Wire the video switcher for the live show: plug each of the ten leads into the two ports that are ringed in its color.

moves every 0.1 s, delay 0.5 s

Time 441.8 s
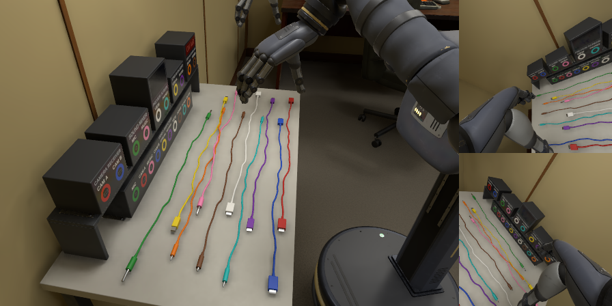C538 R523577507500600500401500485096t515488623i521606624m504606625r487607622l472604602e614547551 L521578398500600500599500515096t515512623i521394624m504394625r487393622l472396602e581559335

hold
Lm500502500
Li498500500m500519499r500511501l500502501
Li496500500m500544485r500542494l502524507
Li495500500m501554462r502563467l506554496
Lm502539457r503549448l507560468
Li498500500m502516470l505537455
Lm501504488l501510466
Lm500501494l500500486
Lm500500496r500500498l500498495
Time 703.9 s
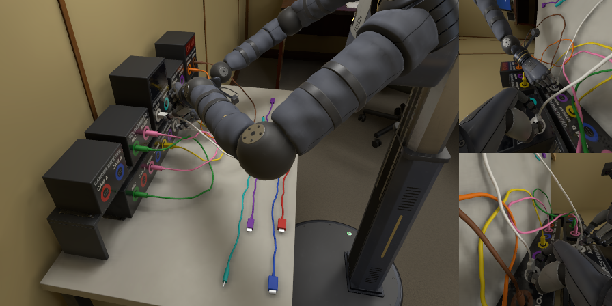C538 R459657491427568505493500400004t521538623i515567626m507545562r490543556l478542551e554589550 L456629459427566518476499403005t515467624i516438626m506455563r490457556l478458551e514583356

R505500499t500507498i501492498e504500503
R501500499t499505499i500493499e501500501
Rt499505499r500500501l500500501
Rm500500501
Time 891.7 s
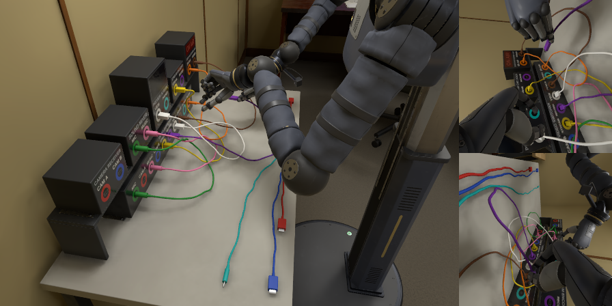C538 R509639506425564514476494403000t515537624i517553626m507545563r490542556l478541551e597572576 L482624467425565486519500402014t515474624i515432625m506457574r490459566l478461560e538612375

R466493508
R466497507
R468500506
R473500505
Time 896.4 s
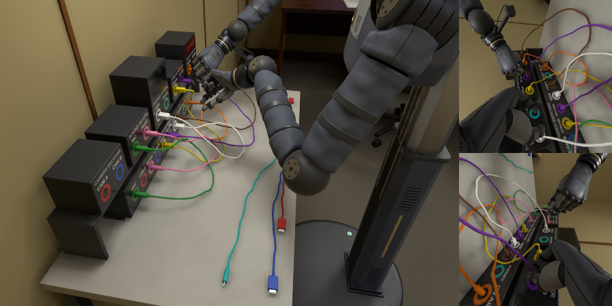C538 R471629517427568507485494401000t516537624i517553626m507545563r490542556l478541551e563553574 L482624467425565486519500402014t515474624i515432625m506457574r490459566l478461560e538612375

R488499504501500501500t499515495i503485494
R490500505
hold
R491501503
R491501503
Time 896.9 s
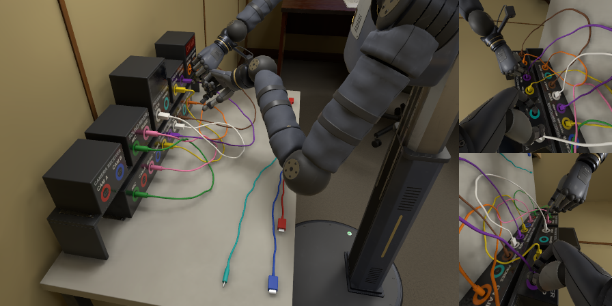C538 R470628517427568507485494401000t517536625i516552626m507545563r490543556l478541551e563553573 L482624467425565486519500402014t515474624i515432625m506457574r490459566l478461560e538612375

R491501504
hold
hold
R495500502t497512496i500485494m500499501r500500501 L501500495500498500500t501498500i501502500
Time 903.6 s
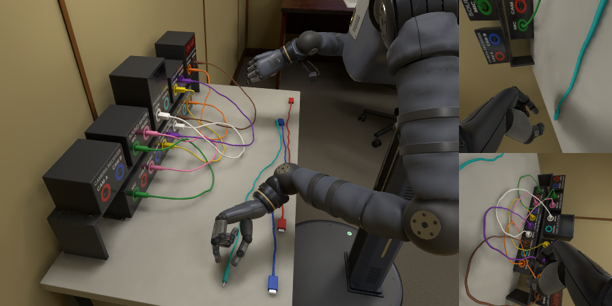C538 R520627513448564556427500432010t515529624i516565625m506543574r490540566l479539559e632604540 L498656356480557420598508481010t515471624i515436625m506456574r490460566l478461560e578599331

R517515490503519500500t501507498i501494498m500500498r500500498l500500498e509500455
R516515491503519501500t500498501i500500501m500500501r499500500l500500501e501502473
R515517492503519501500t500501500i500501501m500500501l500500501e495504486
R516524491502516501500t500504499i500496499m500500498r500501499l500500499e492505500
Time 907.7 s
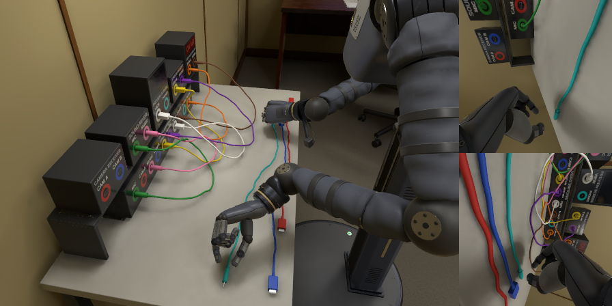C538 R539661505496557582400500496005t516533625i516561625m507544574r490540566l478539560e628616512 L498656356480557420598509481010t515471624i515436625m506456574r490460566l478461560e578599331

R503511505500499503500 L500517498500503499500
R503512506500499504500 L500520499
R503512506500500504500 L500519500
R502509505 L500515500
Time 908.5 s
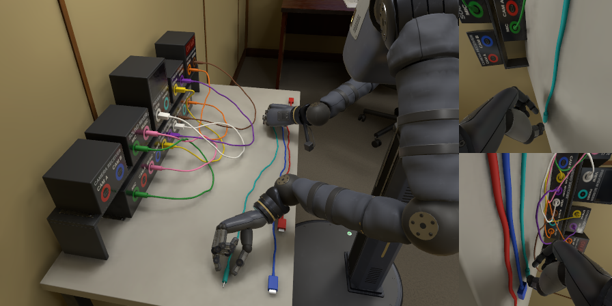C538 R540666507493556582400495495009t515530624i515564626m507544574r490540566l478539560e629615515 L498664356477557421597508478010t515471624i515436625m506456574r490460566l478461560e578600332

Rt503498501 Lt505500501
Rt503502501i501494500 Lt504496501i500504500
Rt503503501i501493500 L500501499
R501501501t503505500i501493499 Lt503494500i500505500
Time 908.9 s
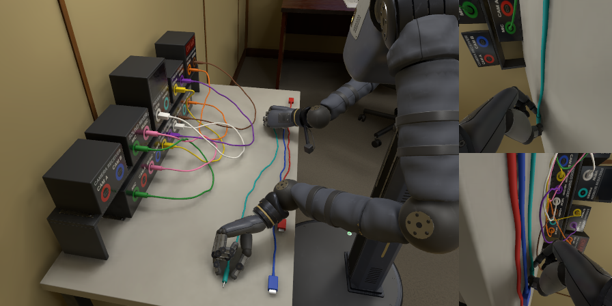C538 R540668508492556582400493495008t513531624i515564626m507544574r490540566l478539560e629615515 L498668356477557421597508478010t512471624i515436625m506456574r490460566l478461560e578602335

Rt502506500i501492499 Lt503493500i500505500
Rt502506500i501493500 Lt503493500i501506500
Rt502502499i500497499 L500501499500500500500t503494500i501506500
R501502500t502506498i501493497m500499498r500500498l501500498 Lt503497499i501508499
Rm500500497r500500497 Lt503494498i501506498m500500499
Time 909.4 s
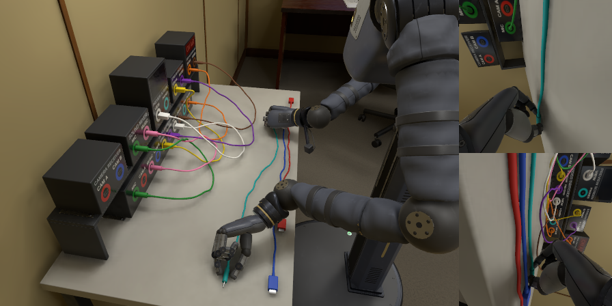C538 R540667508492556582400493495005t513532625i515560626m507544574r490540566l478539560e629615515 L498668356477557421597508478007t512470625i515438625m506456574r490460566l478461560e578602335

Rt502508498i501491497m500500497l501500497 Lt503492498i502508497m500500497r500500497l501500497
R501500499m500500497r500500497 L501500500i501507497
R501498499m500500497r500500497l500500498 L501498500t502491498i501509497m500500497r500500497
R500494498 L501494501t502492498m500500497r500500497l500500498
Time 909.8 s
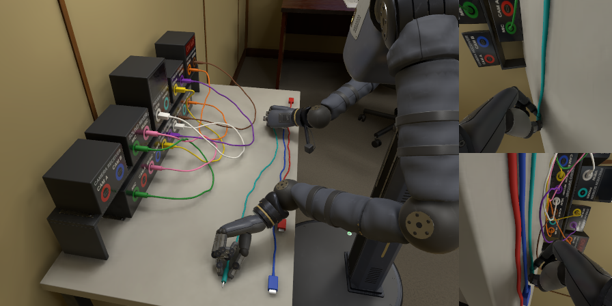C538 R540667508492556582400493495001t513535625i516557627m507544574r490540566l478539560e630615516 L498667356477557421597508478000t513464625i516441627m506456574r490460566l478461560e578602334

R499490498t502505498i501493498m500500498r500501498l500501498 L500490502t501493498i501507498m500500497l500499498
R499488497 L500488503m500500497r500499498
R500488497t501506499 L501488503
R499490497i501494499r500501500 L501490502
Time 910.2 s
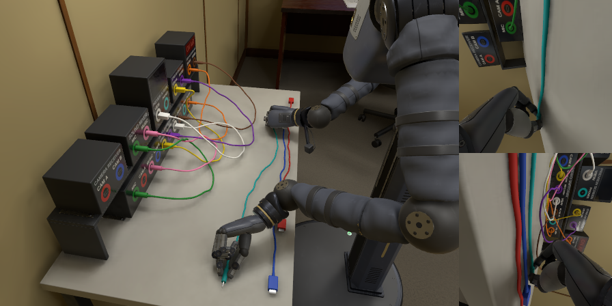C538 R540667508492556582400493495000t513536624i516557626m507544571r490540563l479539557e630615516 L498667356477557421597508478000t513463625i516442626m506456572r490460564l479461557e578602334

R499493498 L500494502
L500497501
hold
hold
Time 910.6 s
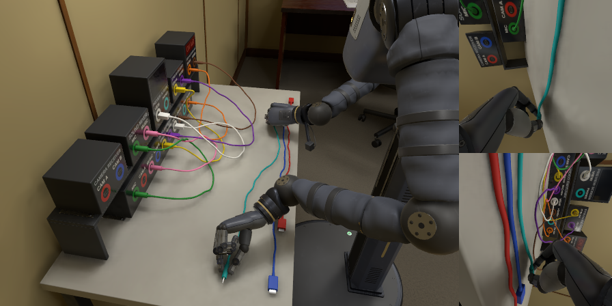C538 R540664507492556582400493495000t514535624i516556626m507544568r490541560l479540554e630615515 L498664357477557421597508478000t513463625i516442626m506456568r490460561l479460555e579601333

hold
R499497503500498500500t501508497i501493497 L499497504500501500500t501492498i501509498
R497494505500496500500t501509497i501492497r500500499 L497492508499503500500t501491497r500499499l500500499
R494488510500494500500m500500499l500500499 L495484516499506500500m500500499l500499499e493496496
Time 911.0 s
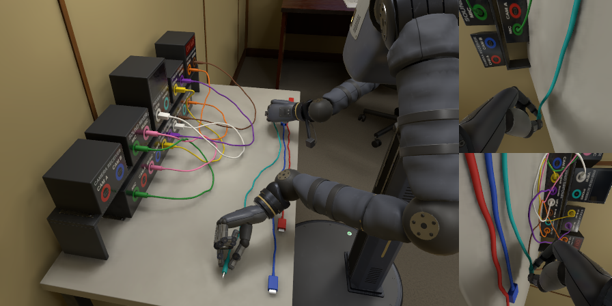C538 R540661506492556582400493495000t514535625i516556627m507544568r490541560l479540554e631614515 L498661357477557421597508478000t513463625i516442626m506456568r490459560l479460555e579600333

R491483514500491500500m500500498r500501498 L492478522500509500500i502509497r500499498l500499499
R489478519500488500500 L490473526500511500500m500500498l500499499
R488475521500486499500e498484543 L490472529499512499500
R486474521501485499500 L490471531499513499500
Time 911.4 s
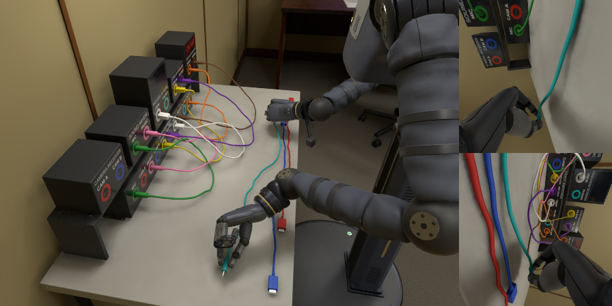C538 R540660507490556582400493493000t514535625i516556626m507544568r490541560l479540554e631614516 L498660358476557421597508477000t513463625i516442626m506456567r490459560l479460555e579600333

R483476520501485500500 L490472531500513500500
R482480517500484500500 L492474533500512500500
R482485513500484499500 L493477535499511500500
R484490510501484499500 L495479537499513500500
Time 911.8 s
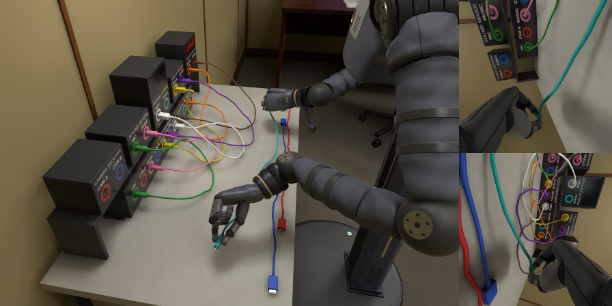C538 R535652513479556580403493479000t514535625i516556626m507544566r490542558l478540553e632611526 L494650368466556425593507463000t513463625i517443626m506456566r490458558l478459553e576599331

R486494508501485499500 L498483538500515500500
R486496506500485499500 L500486539500515499500e487506508
R484497505500484500500 L501488540500514499500e486508512
R483499505500484500500 L502490541499513500500e487509515
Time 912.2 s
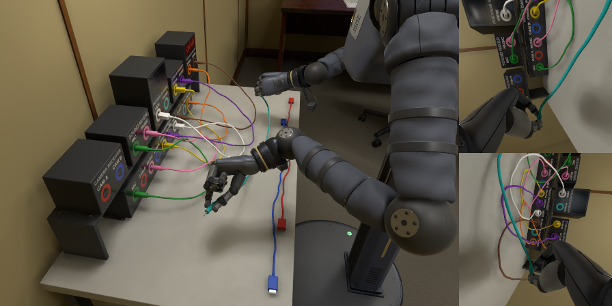C538 R527643521461556573410495456000t514535625i516556626m507544566r490542558l478540553e629602545 L490638382453556432584506447000t513463625i517443626m507456565r490458558l478459553e571599332

R483500505500484499500 L502490542500513500500e488510517
R484500504501484499500 L502490542500513500500
R484500503501484499500i502491497l500501499 L503491541500513499500
R484500503500484499500 L503491540499514499500
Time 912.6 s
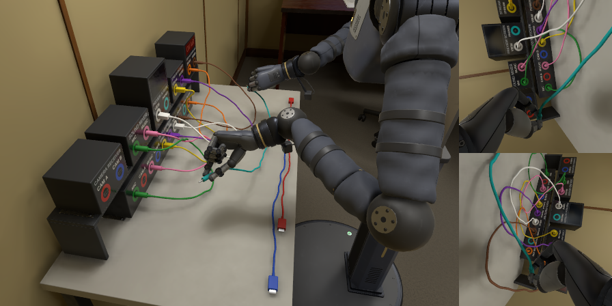C538 R520640524446556563423496437000t514535625i516556626m507544566r490542558l478540553e624593558 L489631400440555442571505430000t513463625i517443626m507456565r490458558l478459553e566602336

R484500502500484499500 L502492541499514500500
R482500502500485499500i501492497 L501493541500515500500
R479501501500485499500 L500494541500516499500
R473501498500486499500i501491497 L498495541500517499500t503490498i501510497e476499514
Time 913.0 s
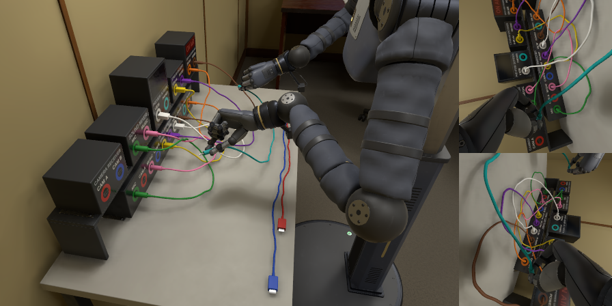C538 R513640525433556549440498420000t514535625i516556626m507544566r490542558l478540553e618584567 L489627418430555454557504418000t513463625i517443626m507456565r490458558l478459553e561607343

R467502496500487499500 L497498541500517499500t503489497i501511496m500499499r500500499l501500499e474497514
R464503493500488500500t501511497i501490497m500501499r500500499 L495500539499518499500t503487496i502512495m500499498r500499498
R464504491500490500500t501512497i501488496m500501498r500501498l501500499 L494501537499518499500t502486495i502514495l500500498
R466507488501494500500t501513496i502487495m500501498 L494502534500519499500t502484495i502515495
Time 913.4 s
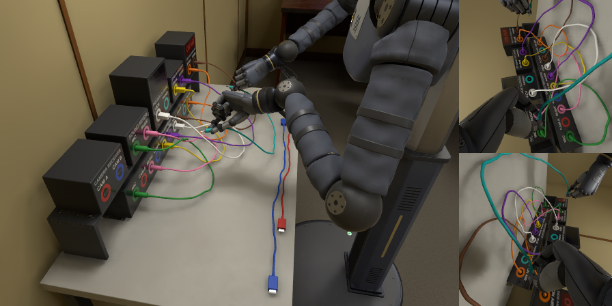C538 R506640525425556535457499410000t514535625i517556626m507544566r490542558l478541552e610578572 L490624434423555467541503409000t513463625i517443626m507456565r490458558l478459553e555610352

R468510486t502515495i503485494 L492503532500519499500t502483494i502516494m500500499
R471516486t503511497i502489497m500500499l500501499 L486504527500516500500
R474521489t503509497i501491497 L480505524500512500500l500499500
R480524493t503508498i501491497l500500501 L473507518500508499500i503516494r499500499
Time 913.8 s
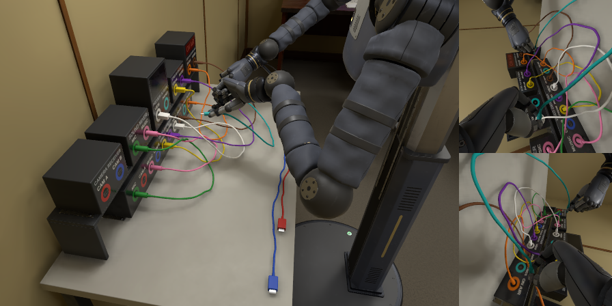C538 R492641523420557520476500403000t513535624i516556626m507544565r490542558l478541552e595575575 L489623453418556487516501401000t514463625i516443626m507455564r490458557l479459552e544609358

R486523497t502509498m500500501r499500501 L469507513500505499500
R492518499500500499500 L475505507500503500500
R495511499m500499502r500499501 L484503503
R497505499500500500500t502511497i501490497m500500501 L493501501t504486496i501514495
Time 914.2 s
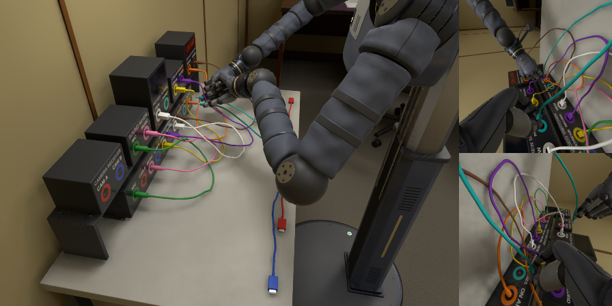C538 R477647517419557516481500402000t513536625i517556626m507545563r490543556l478542551e580578571 L484624469418556510488500401000t513463625i516443626m507455563r490457556l478459551e533605362

Rt503513496i502488496m500500499r500500499 Lt504490497i500510496
Rt503514495i502487495l500500499 Lt504492498i501508497m500500501r500500501l501501500
Rt503516495i502485495 Li501508497l501501501
Rt503517495i502484494r500501499 Lt502491497m500500502
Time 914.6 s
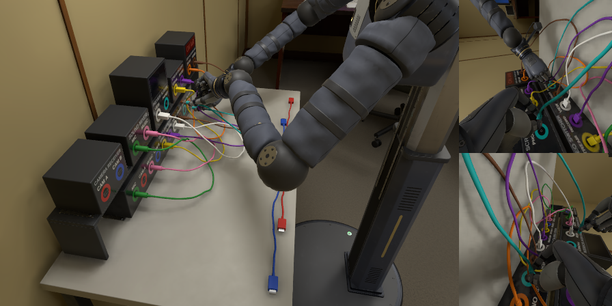C538 R471655516420557516481500402000t513535625i517555626m507545564r490543557l478542552e574586564 L472627475419556515482500402000t512463625i517443626m507455563r489457556l478458551e524600366

Rt503518494 Lr500500501
Ri503483493
R500500500500500499500
R498501500499502496500m500500499 L497501501500499498500
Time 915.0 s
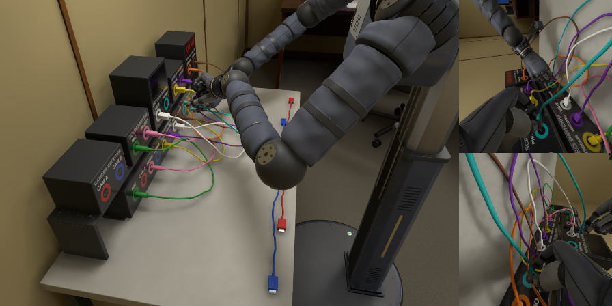C538 R471656516419557516481500402000t513535625i516555626m507545564r490542557l478541552e574587564 L471627475419556515481500402000t514463625i516443626m507455563r489457556l478458551e524599367

R495502499498505493500 L493502502500498497500
R493503499498506493500t503516495i503486495 L488502503499496496500
R493502500499505494500t503515495i502487495 L486503503499495495500
R494502501t503516495i502485495 L485503503500495496500
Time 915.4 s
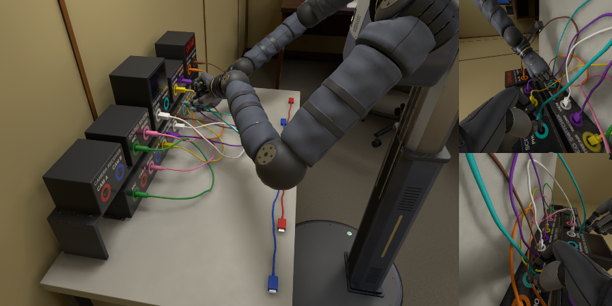C538 R471656516419557516481500402000t513535625i516555626m507545563r490543556l478541551e574587564 L471627475419556515482500402000t514464625i516443626m507455565r490457557l478459552e524599367

R494502501t503518495i502484494 L485502504500495497500
R495502501500500499500t503518494i503483493 L488501503
R496501501t503519494i503483493 L490501502t500491497l501500501
R496501500 L493501501
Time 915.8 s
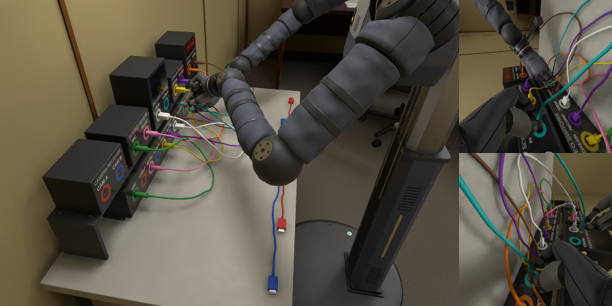C538 R470657515425564519475500403000t513535625i517555626m507545563r490543556l478541551e569583564 L468628475421560511486500401000t514464625i516443626m507455565r490457557l478459552e522599369

L494500501500500499500
R497502500 L496500501
L497500501
hold
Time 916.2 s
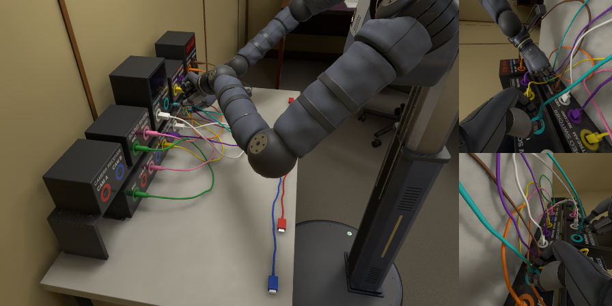C538 R468657516427565520473500404000t513535625i516554626m507545562r490543556l478541551e566581564 L463629476423563507491500400000t514464625i516443626m507455565r490457558l478459552e520598374

L498500500
L497501500
hold
hold
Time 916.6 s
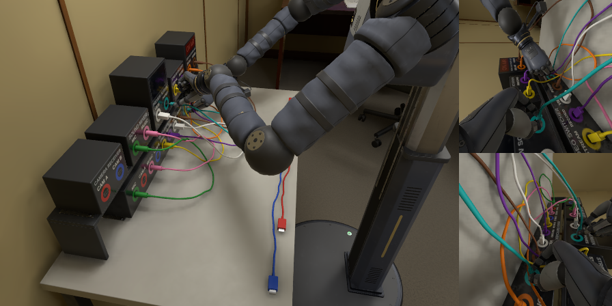C538 R467657516427565520473500404000t512536625i516554626m507545562r490543556l478541551e565581563 L461629477423563507491500400000t513464625i516443626m507455565r490457558l479459553e519597374

hold
L498500500
hold
R497503501498500500500 L498500500497500501500
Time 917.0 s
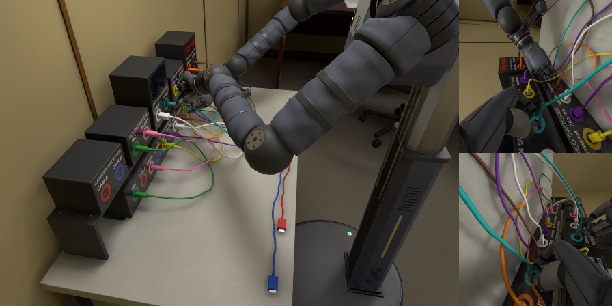C538 R467657516427565520473500404000t512536625i516554626m507545562r490543556l478541551e565581563 L460629477423564507491500400000t513463625i516443626m507455565r490457558l479459553e518597375

R497503501497500500500
R497503500504500499500 L497500500504500499500
R496504499510500497500t504518494i503484494 L496501499510500498500
R495503499505500498500 L496501498505500499500m500501501r500501500
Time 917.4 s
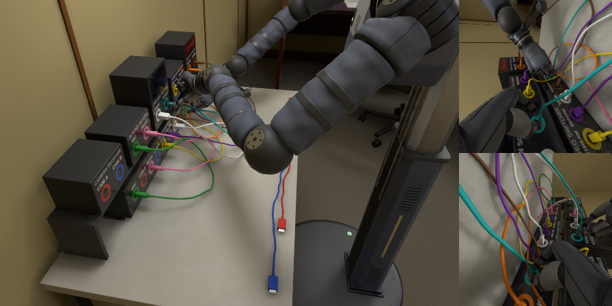C538 R467657516427565520473500404000t512536625i516554626m507545562r490543556l478541551e565581563 L460629477423563507491500400000t513464625i516443626m507455565r490457558l479459553e518597375

R496502501495500500500 L497501500495500501500t502489497i502510497m500501500
R497502503489500502500 L497500503489500502500t502488497i502511497m500500499r500500499l500500499
R497502503490500502500 L497501503490500502500t502487496i502512496m500499498
R496502501500500500500 L496501501500500500500t502485495i502513495r500499498
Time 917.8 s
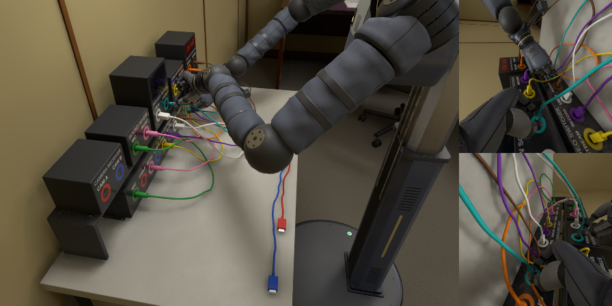C538 R467657516427565522473502404000t512535625i516554626m507545562r490543556l478541551e565581563 L460628477423563509491502400000t513464625i516443626m507455565r490457558l479459553e518597375

R495502499510500498500 L496501498509500498500t502484495i502515495l500499499
R495501499507500498500 Lm500500499
R495501501500500499500 L496501499500500500500
R496502503497500500500 Lt502485495i502515494
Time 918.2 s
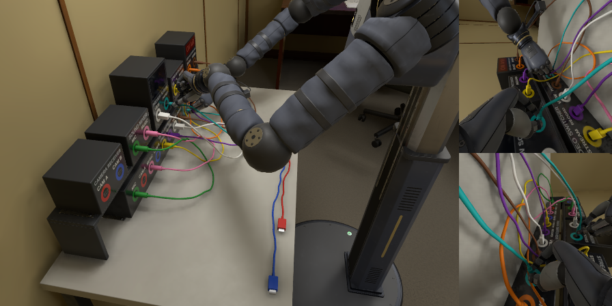C538 R467658516427566517473495404000t513536625i517555626m507545562r490543556l478541551e565582563 L459628477422563505491496401000t513463625i517443626m507456565r490458558l478459552e518596376

hold
hold
hold
hold
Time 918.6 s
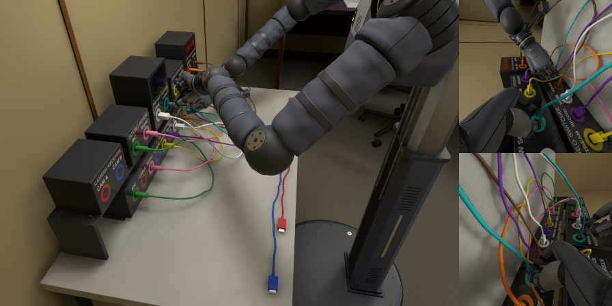C538 R466657516428565522473502404000t513536625i517555626m507545562r490543556l478541551e563581563 L459628477423564509491502400000t513463625i517443626m507455563r490457556l478458551e518597374

R496502501
L496502501498500500500
R495501501496499501500 L496502500495500501500t502483494i502515494
R495501502492499501500 L496501500492499502500
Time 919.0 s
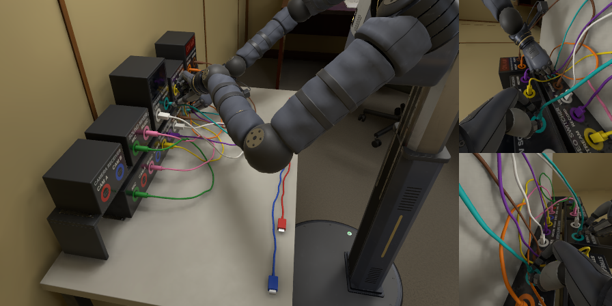C538 R466657516427566520473500404000t513536625i517555626m507545562r490543556l478541551e564581563 L459628477423563508491501400000t513463625i516444626m507455563r490457556l478458551e518597375

R495501504490500501500t503518494i502482493 L495501501490499502500
R495501504491500502500 L495502501491500502500
R495502502499500500500 L495502499499500500500
R494502500509500498500 L494501498509500498500
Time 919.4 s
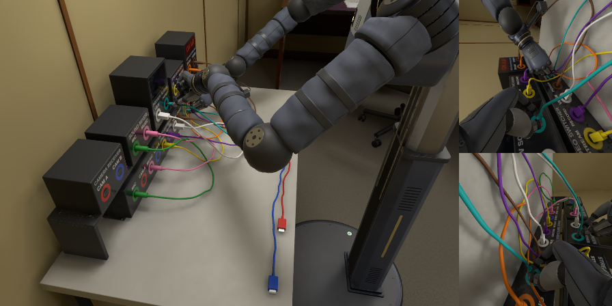C538 R466657516427566520473500404000t513536625i517555626m507545562r490543556l478541551e564581563 L459629477423563507490500400000t513463625i516444626m507455563r490457556l478458551e518596375

R493501499515500497500 L494501497515500497500
R493501499516500497500 L494501497516500497500
R493501500514500498500 L495502498514500497500
R495502501510500498500 L495502499510500498500
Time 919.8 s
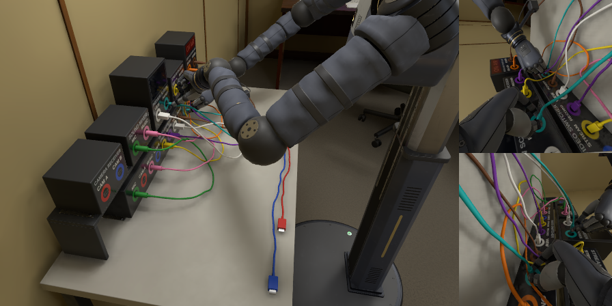C538 R466657516426566511474487404000t513536625i516554626m507545562r490543556l478541551e568586562 L459629477421562499491487401000t513463625i516444626m507455563r490457556l478458551e515595378

R495502502501500499500 L495501500500499500500
R495501502491500501500 L495501501491499502500
R495501504486500503500 L496501503485500503500
R495501505484500503500 L495501503484500503500
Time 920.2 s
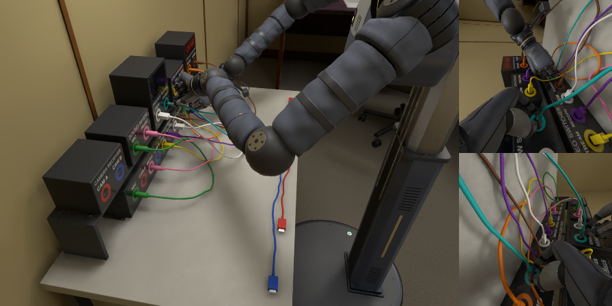C538 R466657516428565524474507404000t513536625i516554626m507545562r490543556l478541551e561579563 L458629477424564512491508401000t512463625i516444626m507455563r490457556l478458551e519597374

R495501504486500503500 L495501502486500503500e486488513
R494501503490501502500 L495501501489500502500
R494502502499501500500 L494501500498500500500
R493502501507500499500 L494501499507500499500
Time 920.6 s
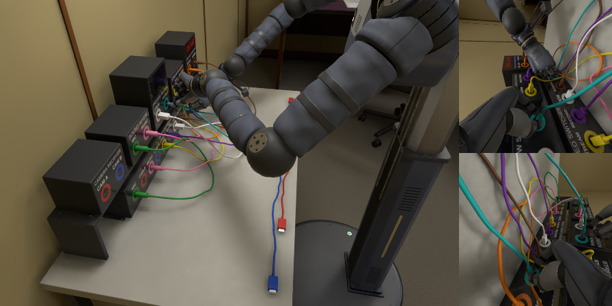C538 R465657516428565522474504404000t513536625i516554626m507545562r490543556l478541551e560578563 L458629477424564510491505401000t512463625i516444626m507455563r490457556l478458551e519597374

R493501501510500498500 L494502498510500498500
R494501501509500498500 L494502499509500498500
L494502499505499499500
hold
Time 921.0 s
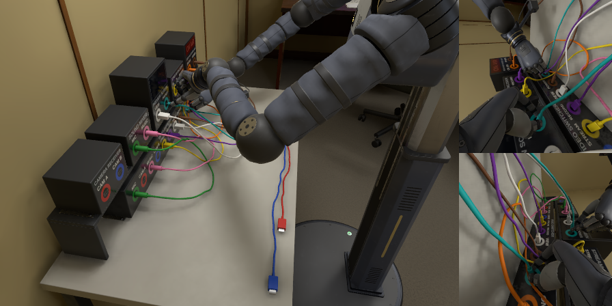C538 R465657516426566512473487404000t513536625i516554626m507545562r490543556l478542551e567586561 L458629477421562499491487401000t513463625i516444626m507455563r490457556l478458551e514593378

hold
hold
R494501503496500501500t503519494 L494501501496500501500t504482494i503516494
R493501503492500502500 L494501502492500502500
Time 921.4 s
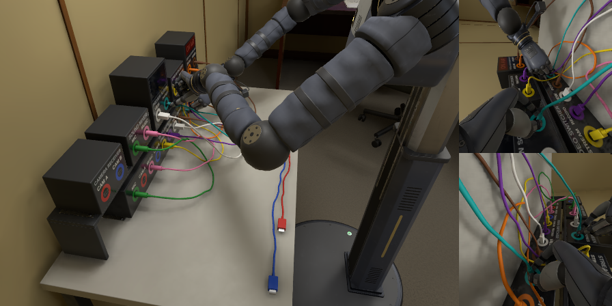C538 R465657516427566520473500404000t514536625i516554626m507545562r490543556l478542551e563581562 L458629477423564507490500400000t512463625i516444626m507455563r490457556l478458551e516595375

R493500504490500502500t503520493i503481492 L494501502489500502500
R493500504491500502500 L494501502491500502500
R493501503500500500500 L493501501499500500500
R493502500509500498500 L493501499509500498500
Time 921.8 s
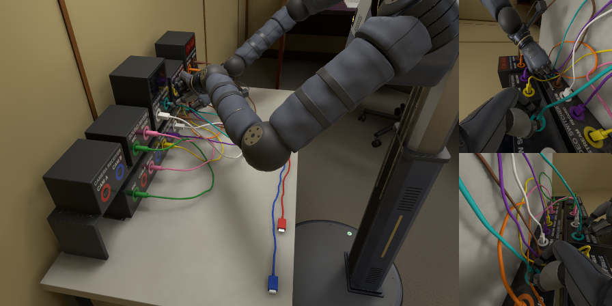C538 R465657516427566519474499404000t514536625i516554626m507545562r490543556l478542551e563581562 L458629477423563507491499400000t513463625i516444626m507455563r490457556l478458551e517595375

R493502499514500497500 L492501497514499497500
R493502498516500497500 L492502497516499497500
R492502499514500497500 L492502498514500498500
R492502501510500498500 L492502498510500498500
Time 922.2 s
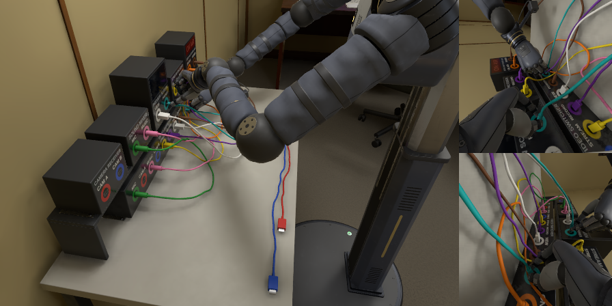C538 R465657517426566511474487404000t514536625i522554626m507545562r490543556l478542551e567585562 L458628478421562500491487401000t514463625i517444626m507455563r490457556l478458551e514593379

R492502502501499500500 L492502500501500500500
R492502503491499501500 L492502501491500502500t501482493
R492502504486500502500 L492502503485500503500
R492502505484500503500 L492502503484499503500
